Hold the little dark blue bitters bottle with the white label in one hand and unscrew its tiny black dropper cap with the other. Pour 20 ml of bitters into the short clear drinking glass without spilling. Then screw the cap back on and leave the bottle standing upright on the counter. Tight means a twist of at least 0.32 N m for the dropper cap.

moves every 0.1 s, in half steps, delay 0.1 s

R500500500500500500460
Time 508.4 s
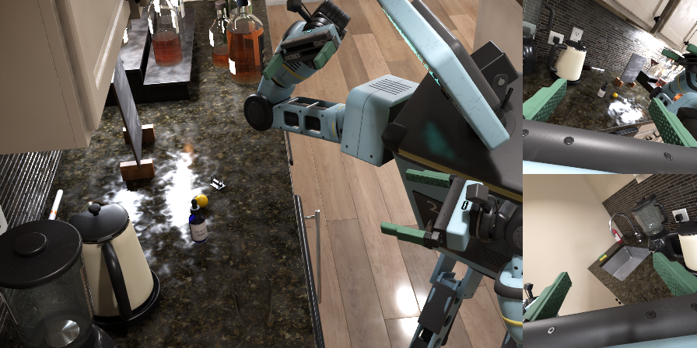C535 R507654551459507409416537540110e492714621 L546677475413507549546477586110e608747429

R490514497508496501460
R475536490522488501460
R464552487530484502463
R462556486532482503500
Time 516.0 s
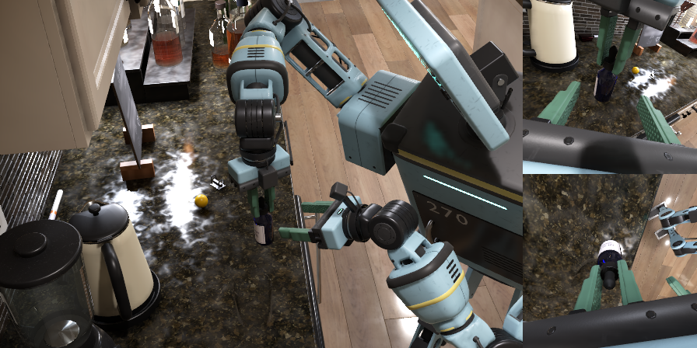C535 R490714516500600501588500548022e499641591 L503713508419531550552500585077e592749448

L478514511
L456528524
L445536532
L443538530500498502500e482486512
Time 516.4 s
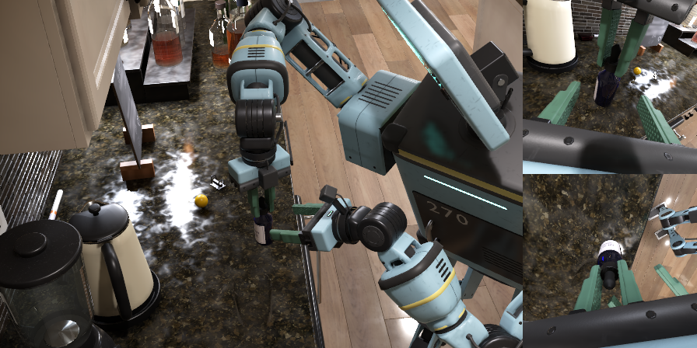C535 R490714516500600501588500548022e499641591 L495717512419531550552500585077e590749453

L450534527e483482506
L459528520500498500485e484488512
L467522519e487486508
L474516514500500500500e488480496
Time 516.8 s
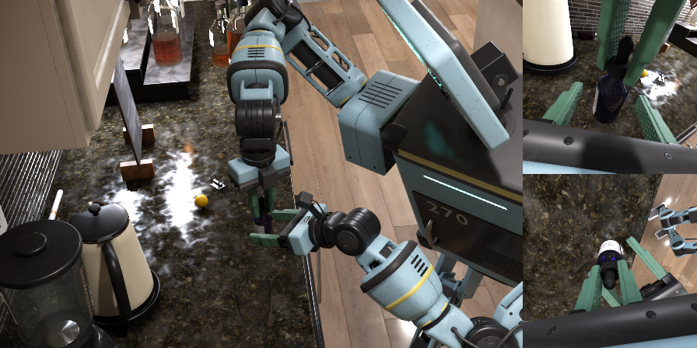C535 R490714516500600501588500548022e499641591 L487723517418531549552500586064e587747454

L487508506e493484493
R500500500 L496504501
hold
L500500500500500500468
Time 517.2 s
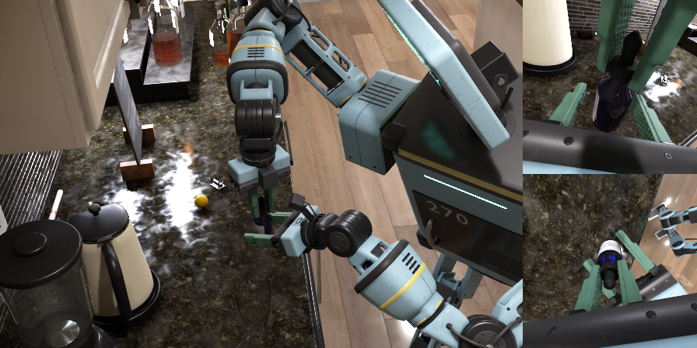C535 R490714516500600501588500548022e499641591 L484725518419531549552500586062e585744454

hold
hold
hold
hold
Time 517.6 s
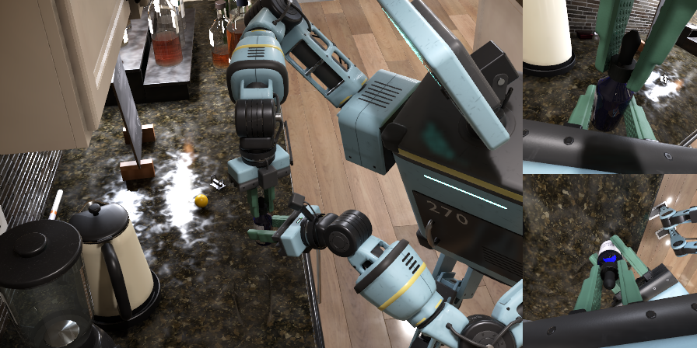C535 R490714516500600500588500548022e499641591 L484725518419531549552500586036e585744454

hold
L500500498500500500494
hold
hold
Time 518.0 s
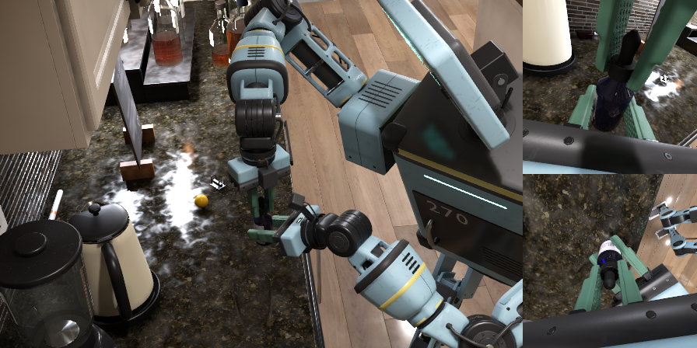C535 R490714516500600500588500548022e499641591 L484725518419531549552500585036e585744453

hold
hold
R500500502500474500500
R500500502500442500500
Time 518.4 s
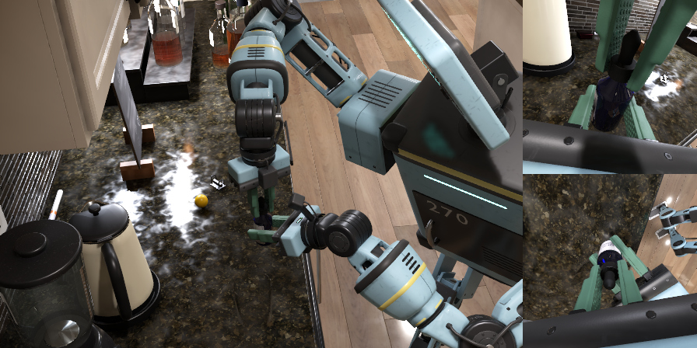C535 R490714516500600499585501553022e498642591 L484725518418531549551500586036e585744454

R500500502502414500500
R500500502504396501500
R498500500504388501500e471536502
R498500500504386501500
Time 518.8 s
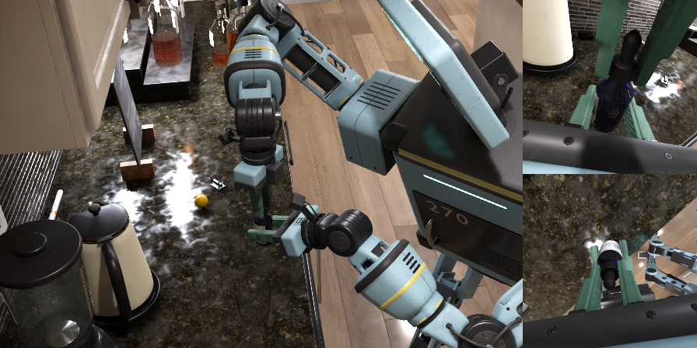C535 R490713516500600499530501595022e493648593 L484725518418530549551500586035e585744454

R498500500502390500500
R498498500502390502500
R500500498502390502500
R500500498502390502500e482524497
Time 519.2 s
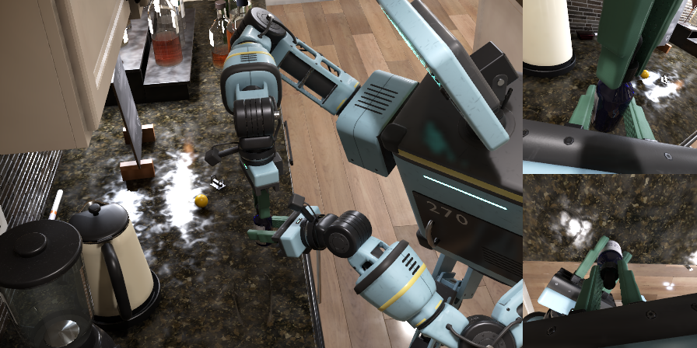C535 R490713515501600500451501587022e489654593 L484725518418530549552500586035e586745453

R500500498502390502500
R498500500500390502500
R500500498500390502500
R500500498500390502500e488518496
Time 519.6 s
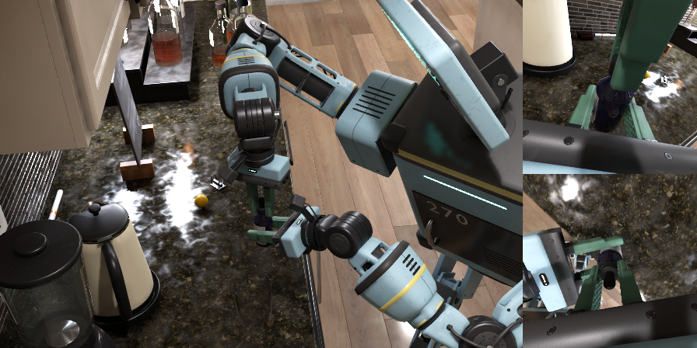C535 R490713515501600500403501525022e486658593 L484725518418530549552500586035e586745453

R502500498500390502500
R500500498500390502500
R502500498500390502500e490518499
R502500498498390502500
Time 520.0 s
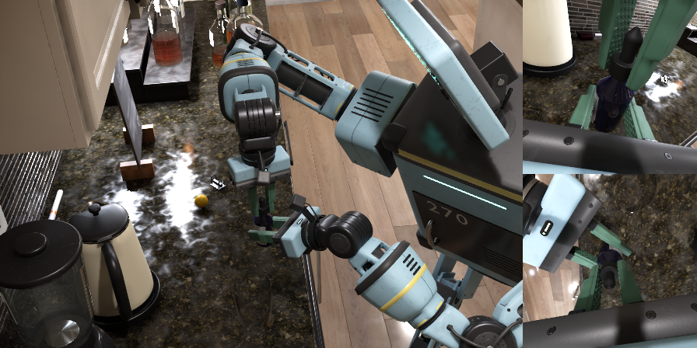C535 R490713515501600501410501456022e484661592 L484725518418530549552501586035e586745453

R502500498498390500500
R502498500498390500500
R504500501498390500500
R504500501500390500500e490518499
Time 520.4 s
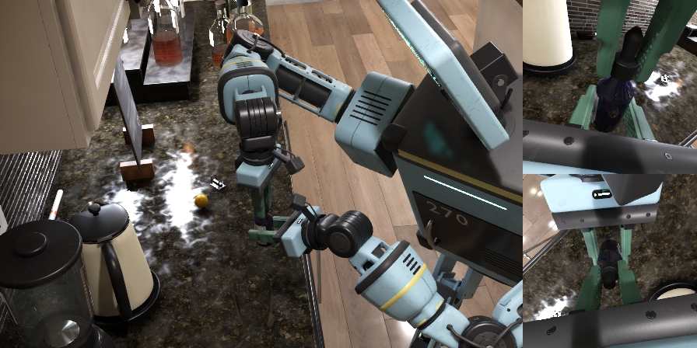C535 R490713516500600501480501402022e483665592 L484725518418531549552501585035e586744453

R502500500500390500500
R502500500500390498500
R502500500500390498500
R502500500500390498500
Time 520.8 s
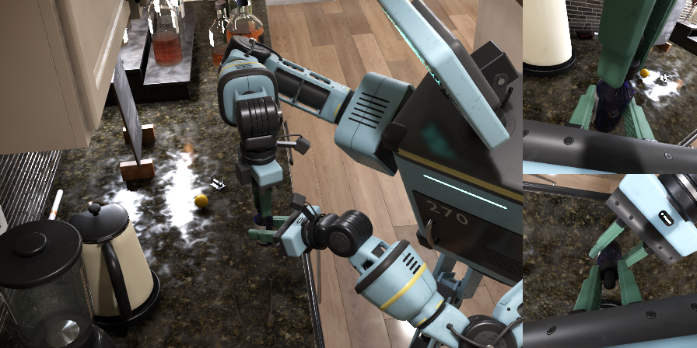C535 R490713516499600501549501413022e481667592 L484725518419531549552501585035e586744453

R502500500500390498500e492518499
R500500502500398498500
R500496502500436498500
R502492500500476500500
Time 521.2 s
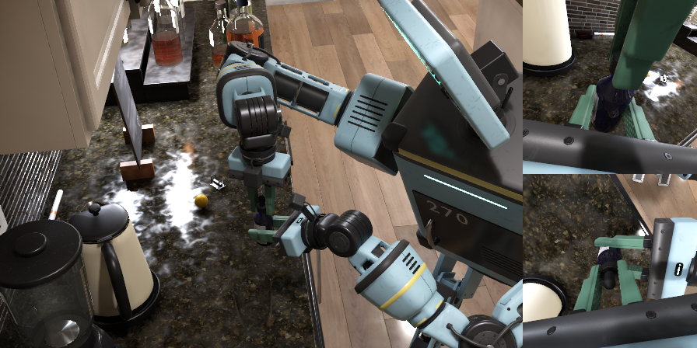C535 R490713516500600500595500469022e480670592 L484725518419531549552500585035e586744453

hold
R502496500
hold
hold
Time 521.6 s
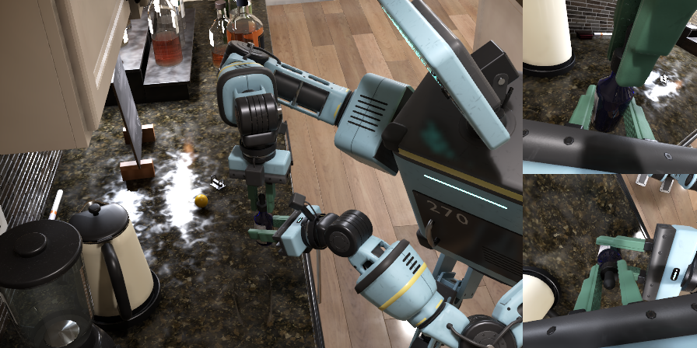C535 R490712516500600499597500474022e480670592 L484725518419531549552500585035e586744453

R502476502
R505452505 L499498494498500500500
R519448519 L500480476491500505500
R533460535 L498464457482500512500
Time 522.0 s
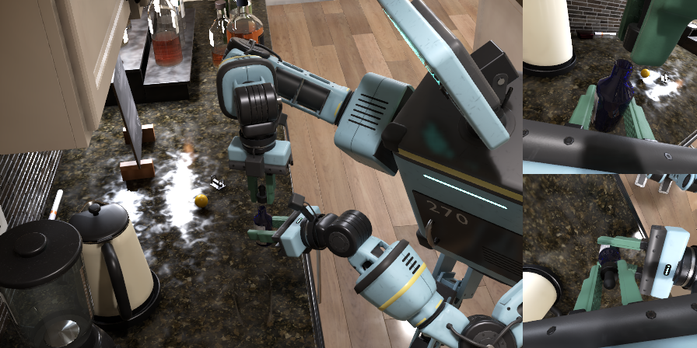C535 R491705517500600499597500474022e481668592 L484725517419531549552501585035e585744453

R538476542 L490466446473500516500
R535486539 L480476444469500520500
R521494523 L476488444469500520500
L478492446469500520500
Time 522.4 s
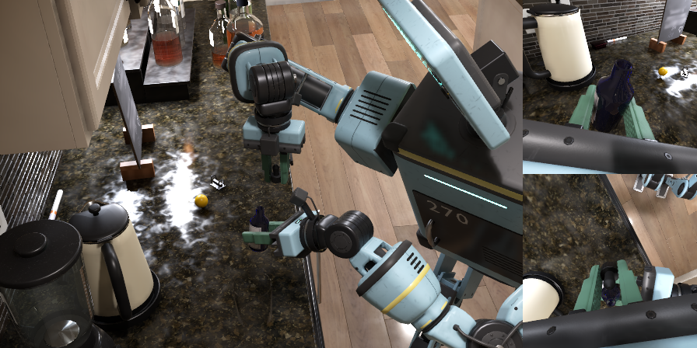C535 R498700525499600499596500474022e483667597 L481718506415530543550525583035e585737446

L478496446467498519500
L479496448467498521500
L481502451467500521500
L481510453467500519500
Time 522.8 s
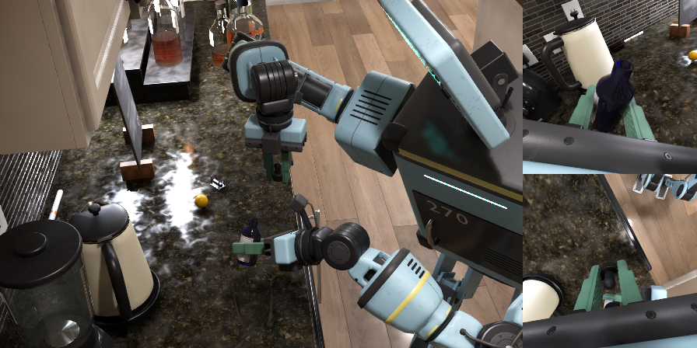C535 R498700525500600500596500474022e483668598 L476718493410526534543555572035e587732438

L480516455469500520500
L482518457469500520500
L482518455467498519500
L484514459469498520500
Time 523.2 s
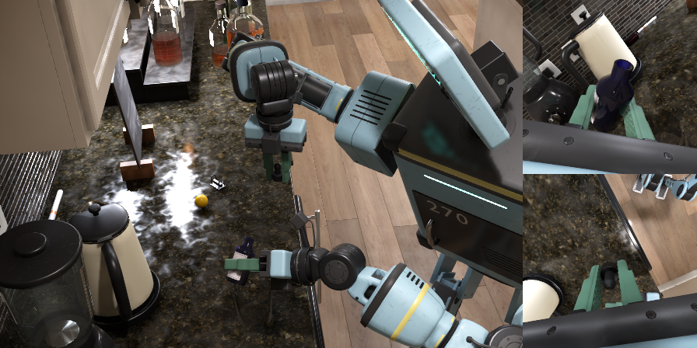C535 R498700525500600500596500474022e483668598 L472721484406520528533576556035e590731434

L490510474482500512500
L497504492493500503500
hold
hold
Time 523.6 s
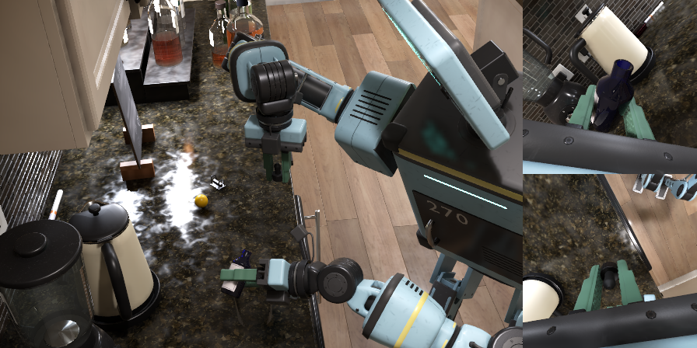C535 R498700525500600500596500474022e483668598 L471722480405518526529582549035e590731433

L500504498491500507500
L499510494480500513500
L497512492473500516500
L497510493473500516500
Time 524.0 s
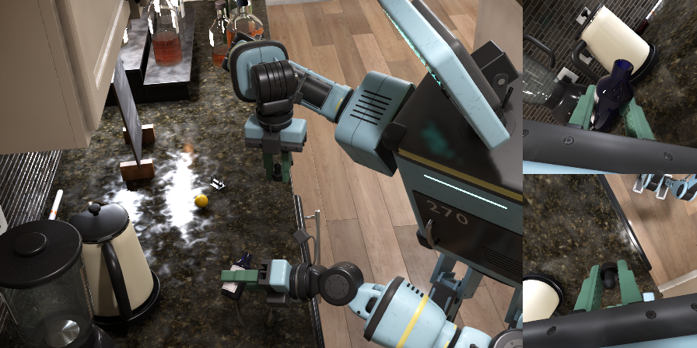C535 R498700525500600500596500474022e483668598 L470724479404514524523589539035e591733434

L499508496473500516500e505524509
L499508496476500515500e506528513
Le502518510
L500498500495500503500
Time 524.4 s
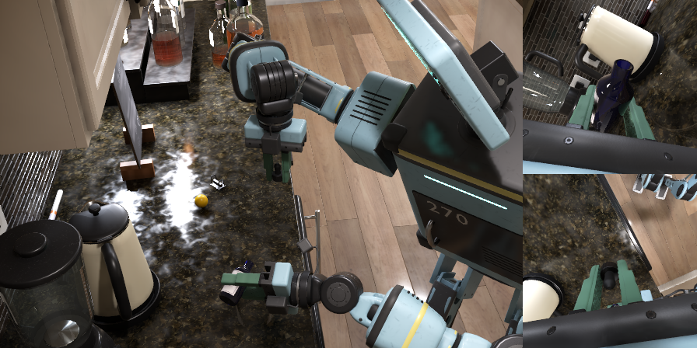C535 R498700525500600500596500474022e483668598 L470725478403508523514596524035e592737436

L500500500
hold
hold
L500500500498500502500
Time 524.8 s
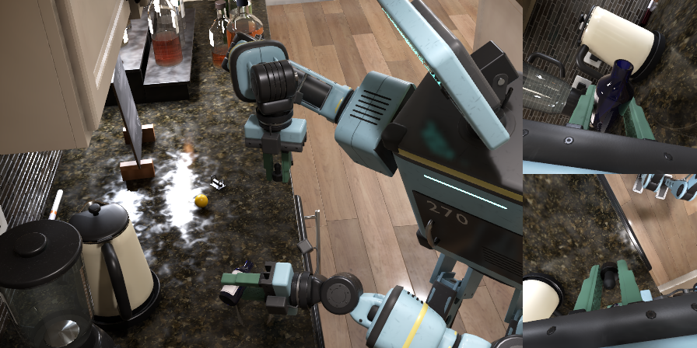C535 R498700525500600500596500474022e483668598 L470725478403508523513596523035e592737436

L500500500493500503500e501508506
Le501510506
hold
hold
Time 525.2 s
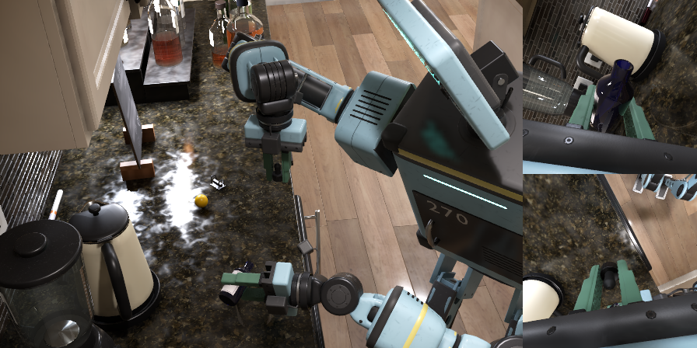C535 R498701525500600500596500474022e483668598 L470726478403507522512597520035e593739437

hold
L500498500495500503500
L500498500493500505500
Le501508504
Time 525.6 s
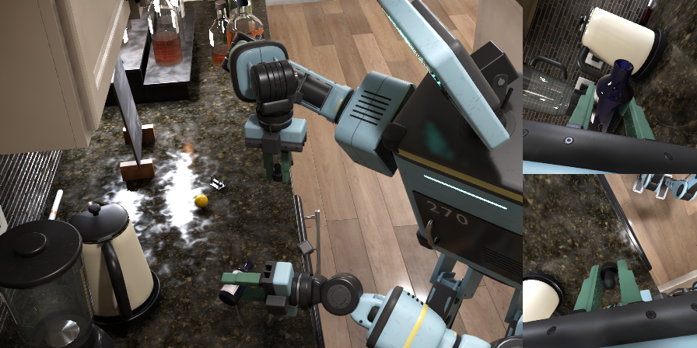C535 R498700525500600500596500474022e483668598 L470725478403506522511598518035e593739437

hold
L500500500
hold
hold
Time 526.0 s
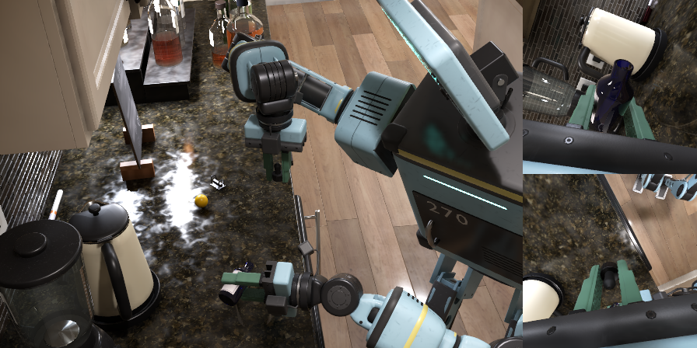C535 R498700525500600500596500474022e483668598 L470725478403506522510598517035e593740437

L500500500496500501500
L500500498493500503500e501508506
L500500498495500503500
hold
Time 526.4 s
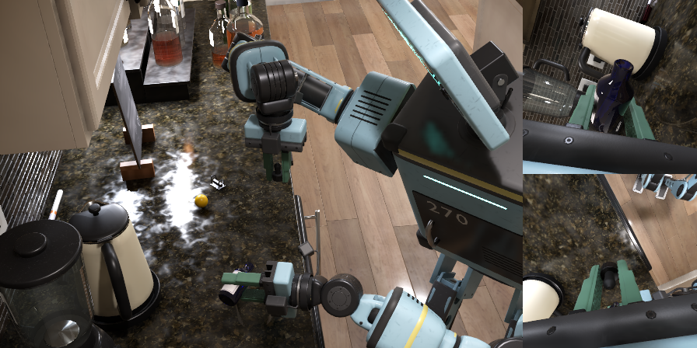C535 R498700525500600500596500474022e483668598 L470725478403505522509599514035e593740438

hold
hold
L500500500498500502500
L498500500493500503500e501508506
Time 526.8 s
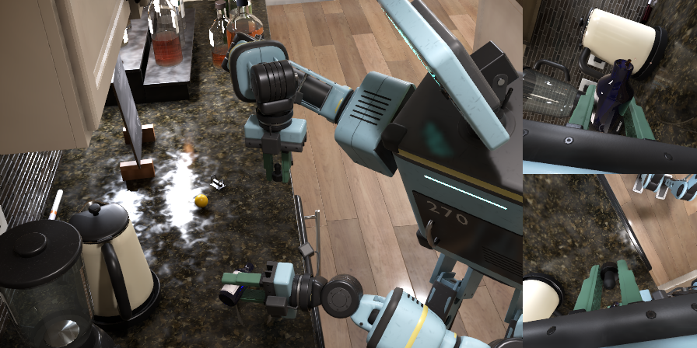C535 R498700525500600500596500474022e483668598 L470726478403505522508599514035e593741438

hold
L500500500498500502500
hold
hold
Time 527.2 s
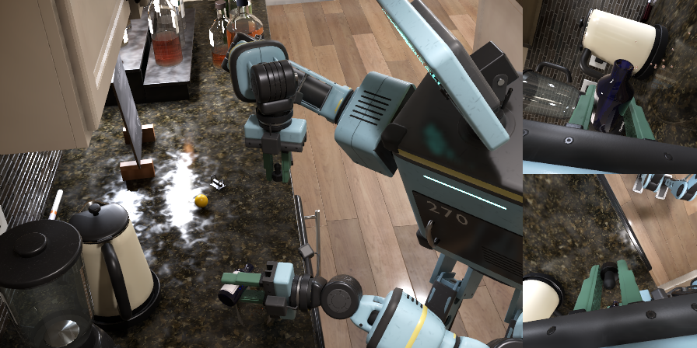C535 R498700525500600500596500474022e483668598 L470726478403504522506599511035e593742439

hold
L500500500495500503500
L500500500489500506500
L500502498487500508500e503510508
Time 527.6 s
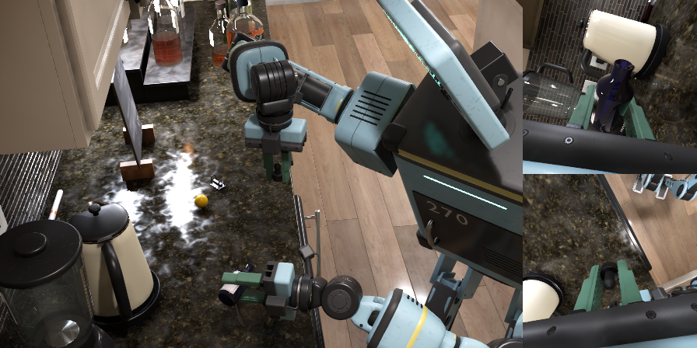C535 R498700525500600500596500474022e483668598 L470726478402502522504600507035e593743439

L500502498489500508500
L500500500489500508500e502516514
L500500500487500508500
L500500502487500508500
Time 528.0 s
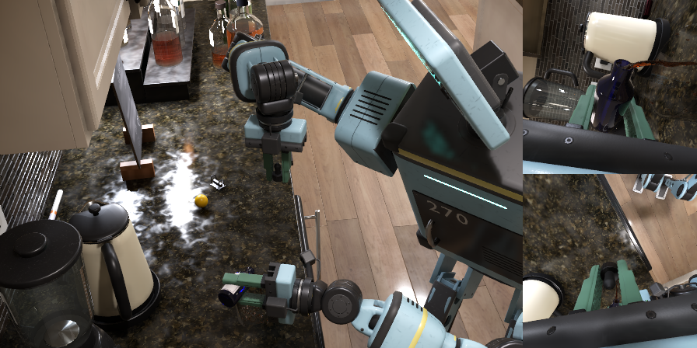C535 R498700525500600500596500474022e483668598 L470726478402499522499600499035e594745441

L500500502489500506500
L500500502493500503500
hold
hold
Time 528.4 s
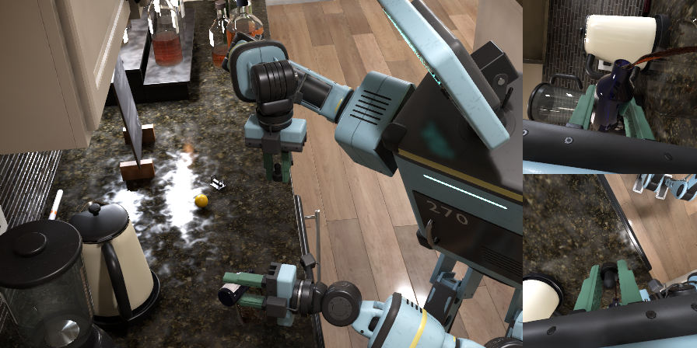C535 R498700525500600500596500474022e483668598 L470726478402497522495600492035e594747442

hold
hold
hold
hold
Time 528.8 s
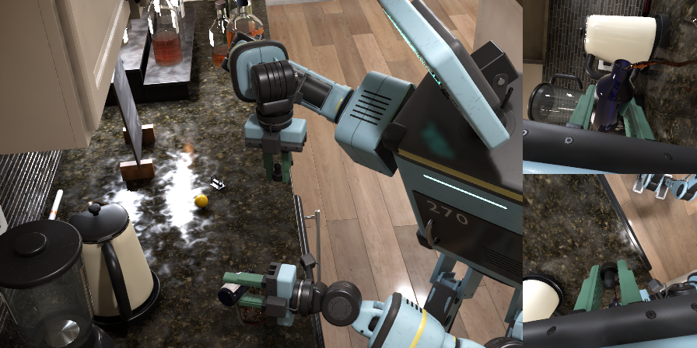C535 R498700525500600500596500474022e483668598 L470726478402497522495600492035e594747442

hold
hold
hold
hold
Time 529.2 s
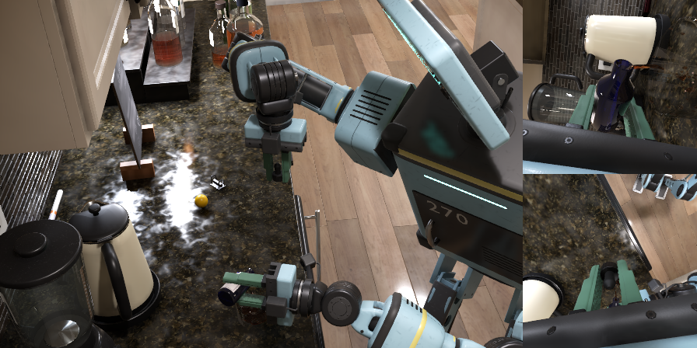C535 R498700525500600500596500474022e483668598 L470726478402497522495600492035e594747442

hold
hold
hold
hold
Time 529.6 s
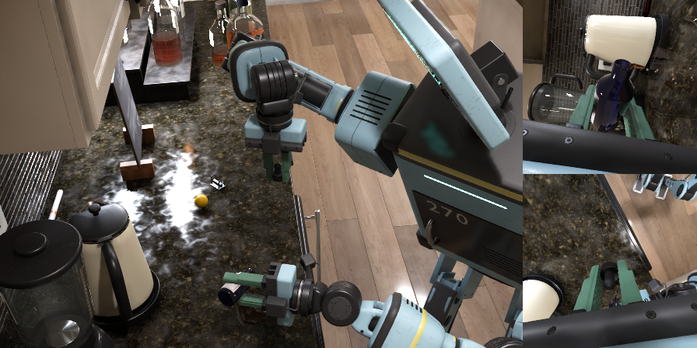C535 R498700525500600500596500474022e483668598 L470726478402497522495600492035e594747442

hold
hold
hold
hold
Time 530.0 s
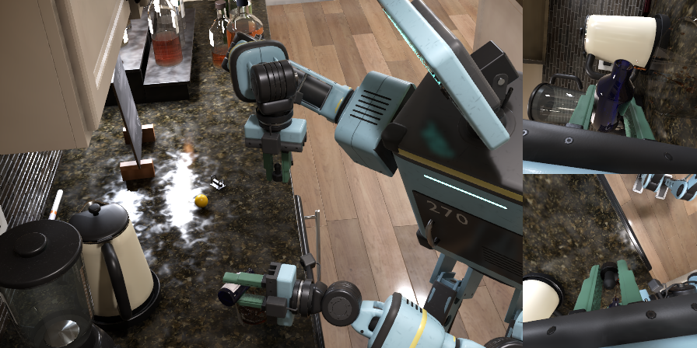C535 R498700525500600500596500474022e483668598 L470726478402497522495600492035e594747442

hold
hold
hold
hold
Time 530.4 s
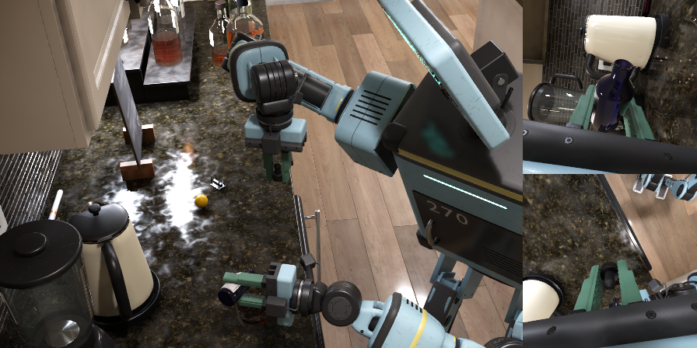C535 R498700525500600500596500474022e483668598 L470726478402497522495600492035e594747442

hold
L500498500502500500500e501508508
L500496500513500492500e498510512
L500496500524500485500
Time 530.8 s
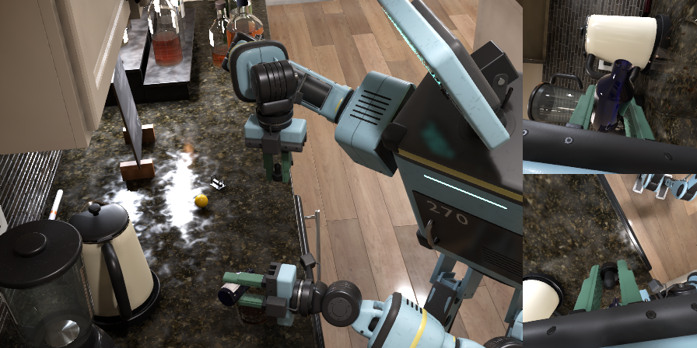C535 R498700525500600500596500474022e483668598 L470726478402498522498600496035e594748444

L502494500531500482500
L502492502533500481500
L501490504533500481500
L501490504531500480500
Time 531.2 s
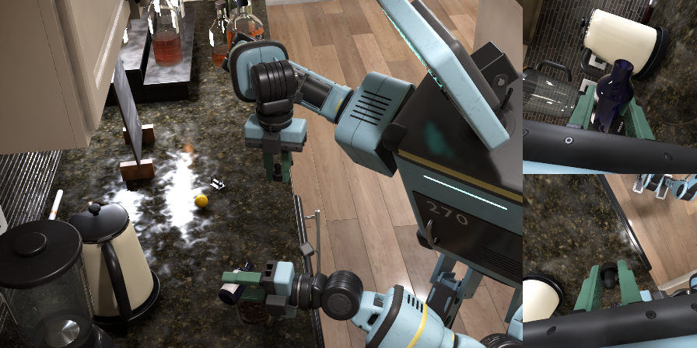C535 R498700525500600500596500474022e483668598 L470724478403507523511597520035e593747445

L503490505531500480500
L503488507531500480500
L505490507533500481500
L505492507531500482500
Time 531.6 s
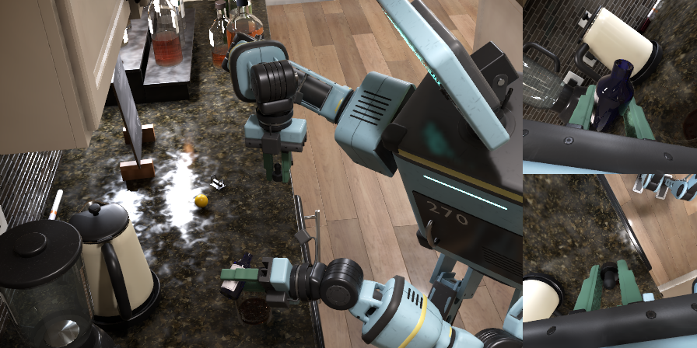C535 R498700525500600500596500474022e483668598 L471722480404515525525587543035e591747447

L503496505518500488500
L500498502
hold
hold
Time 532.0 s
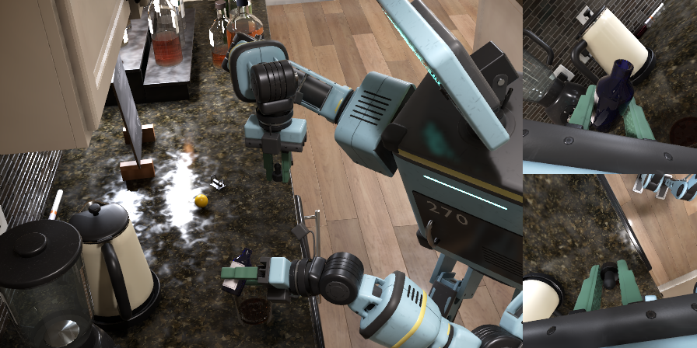C535 R498700525500600500596500474022e483668598 L471722480405518527529582549035e590746448

hold
hold
hold
hold
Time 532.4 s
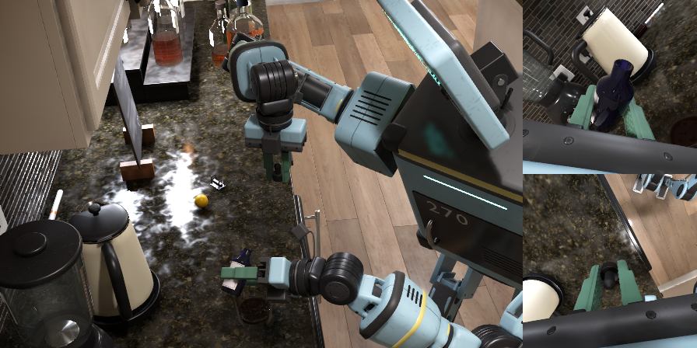C535 R498700525500600500596500474022e483668598 L471722480405518526529582549035e590746448

hold
hold
L507492519515500492500
L515486537529500484500
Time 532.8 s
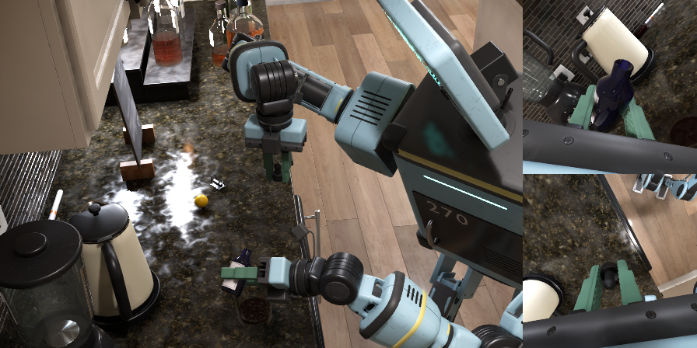C535 R498700525500600500596500474022e483668598 L472721481406519527531579552035e590747449

L519482547533500481500e488490510
L520482545533500479500e488482498
L518482543531502478500e487480494
L517488547531502480500e489480492
